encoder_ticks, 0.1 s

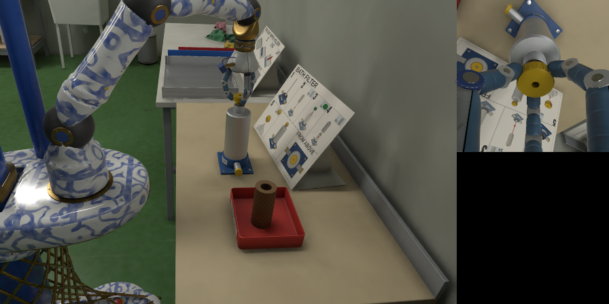R joints 7 31 44 83 -22 74 -58, 515 199 249, 1 1 -100, -12 99 1, 33, tips 0 -22 146, 23 14 145, -22 14 146. Torso joints 563. Base. Camera 271 -787 691, 18 82 -54, 98 -18 6
2122,2396,2554,2991,1801,2895,1394,33,0,-22,146,23,14,145,-22,14,146,563,0,0,2048

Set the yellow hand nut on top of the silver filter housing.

2089,2379,2497,2998,1836,2885,1701,19,0,8,128,-13,-7,120,15,-10,118,563,0,0,2048
